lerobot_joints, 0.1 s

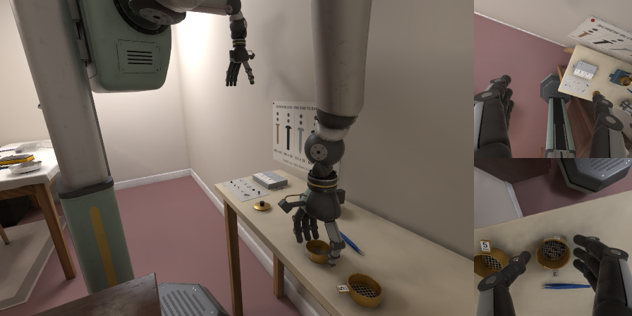R joints 78 87 -130 108 -39 -15 38, 268 -494 32, -1 0 -100, 40 92 0, 69, tips 0 -46 145, 23 41 146, 0 41 146, -23 41 146. L joints 127 17 -122 89 -71 35 -112, 568 108 426, 0 0 -100, 0 -100 0, 126, tips 0 76 145, 23 -74 147, 0 -74 147, -23 -74 147. Torso joints 824. Base. Camera -140 -724 385, 59 75 -29, 77 -63 -6
{"right_j1.pos": 77.8, "right_j2.pos": 86.8, "right_j3.pos": -130.5, "right_j4.pos": 108.3, "right_j5.pos": -39.2, "right_j6.pos": -15.3, "right_j7.pos": 37.9, "right_grip.pos": 55, "right_thumb_x.pos": 0.0, "right_thumb_y.pos": -45.9, "right_thumb_z.pos": 144.5, "right_index_x.pos": 23.0, "right_index_y.pos": 40.8, "right_index_z.pos": 146.4, "right_middle_x.pos": 0.0, "right_middle_y.pos": 41.0, "right_middle_z.pos": 146.4, "right_ring_x.pos": -23.0, "right_ring_y.pos": 41.1, "right_ring_z.pos": 146.4, "left_j1.pos": 126.8, "left_j2.pos": 17.0, "left_j3.pos": -121.5, "left_j4.pos": 89.3, "left_j5.pos": -71.2, "left_j6.pos": 35.2, "left_j7.pos": -111.7, "left_grip.pos": 100, "left_thumb_x.pos": 0.0, "left_thumb_y.pos": 75.7, "left_thumb_z.pos": 144.9, "left_index_x.pos": 23.0, "left_index_y.pos": -74.0, "left_index_z.pos": 146.6, "left_middle_x.pos": 0.0, "left_middle_y.pos": -74.0, "left_middle_z.pos": 146.6, "left_ring_x.pos": -23.0, "left_ring_y.pos": -74.0, "left_ring_z.pos": 146.6, "t1.pos": 824.3, "forward.pos": 0.0, "left.pos": 0.0, "turn_left.pos": 0.0}

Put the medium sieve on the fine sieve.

{"right_j1.pos": 77.2, "right_j2.pos": 86.2, "right_j3.pos": -130.7, "right_j4.pos": 107.8, "right_j5.pos": -38.1, "right_j6.pos": -15.2, "right_j7.pos": 37.9, "right_grip.pos": 48, "right_thumb_x.pos": 0.0, "right_thumb_y.pos": -40.8, "right_thumb_z.pos": 144.5, "right_index_x.pos": 23.0, "right_index_y.pos": 35.8, "right_index_z.pos": 146.4, "right_middle_x.pos": 0.0, "right_middle_y.pos": 36.0, "right_middle_z.pos": 146.4, "right_ring_x.pos": -23.0, "right_ring_y.pos": 36.1, "right_ring_z.pos": 146.4, "left_j1.pos": 126.9, "left_j2.pos": 17.0, "left_j3.pos": -121.5, "left_j4.pos": 89.3, "left_j5.pos": -71.2, "left_j6.pos": 35.2, "left_j7.pos": -111.6, "left_grip.pos": 100, "left_thumb_x.pos": 0.0, "left_thumb_y.pos": 75.7, "left_thumb_z.pos": 144.9, "left_index_x.pos": 23.0, "left_index_y.pos": -74.0, "left_index_z.pos": 146.6, "left_middle_x.pos": 0.0, "left_middle_y.pos": -74.0, "left_middle_z.pos": 146.6, "left_ring_x.pos": -23.0, "left_ring_y.pos": -74.0, "left_ring_z.pos": 146.6, "t1.pos": 824.3, "forward.pos": 0.0, "left.pos": -0.2, "turn_left.pos": 0.0}
